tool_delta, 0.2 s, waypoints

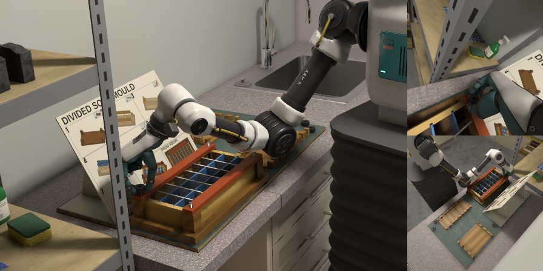R -192 701 1367, 0 100 -1, -99 0 -10, 20, tips 16 27 125, 24 61 125, 6 62 126, -10 41 61, -22 40 55. Base. Camera 815, -2 39 92, 100 6 0

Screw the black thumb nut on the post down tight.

R499500500500499531485t501502500i499498500m500498500r500500500l500500500 B500500500
